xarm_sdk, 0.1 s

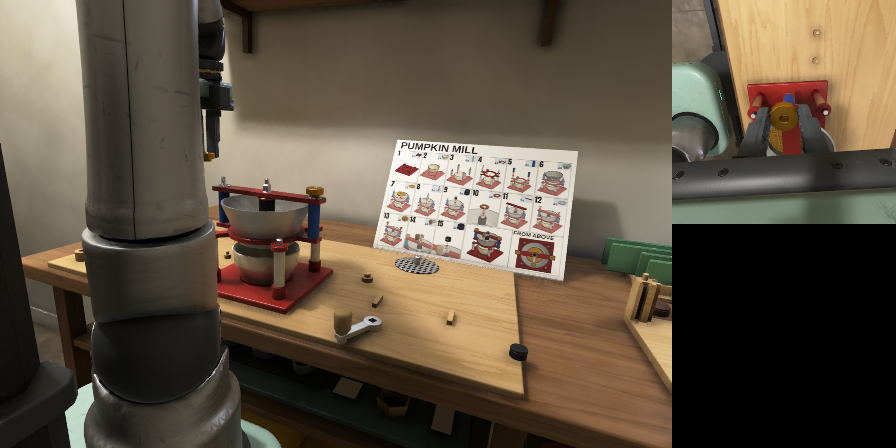R 353 214 1053, 0 0 -100, 100 4 0, 29. Base. Camera -199 -274 1117, 89 37 -26, 39 -92 5
arm.set_servo_cartesian([353.3, 213.5, 1052.5, 179.8, -0.2, 92.2])
arm.set_gripper_position(221)
base.move(0.0, 0.0, 0.0)

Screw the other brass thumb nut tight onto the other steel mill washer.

arm.set_servo_cartesian([357.3, 190.9, 1057.5, 179.6, 0.1, 100.0])
arm.set_gripper_position(0)
base.move(0.0, 0.2, 0.0)
